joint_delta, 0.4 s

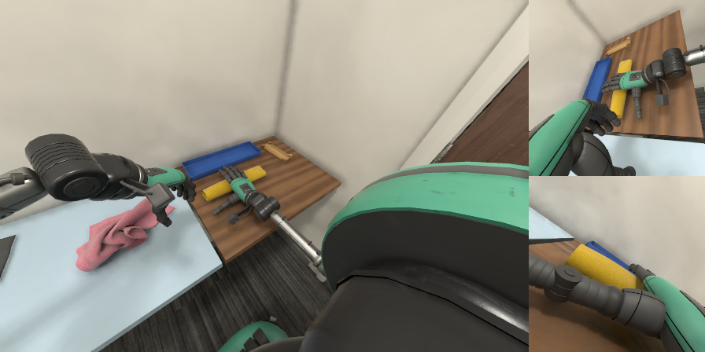R joints -6 17 3 106 5 -23 16, 534 -302 769, 55 0 -83, 83 -9 55, 96, tips 122 1 31, 27 144 96, 4 153 102, -18 145 97, -38 124 83. L joints 84 25 -79 111 65 -66 27, 421 -95 958, -1 1 -100, -51 86 1, 60, tips 15 -9 124, 21 -84 126, 4 -84 125, -12 -84 122, -28 -87 109. Torso joints 244. Base. Head -41 37. Camera 119 -57 1303, 52 -53 -67, -65 -75 8

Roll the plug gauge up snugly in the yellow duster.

R619510469385515505495500t500500500i500500500m500499500r500500500l500499502 L500500500499501500499501t500500500i500500500m500500500r500500500l500500500 B500500500
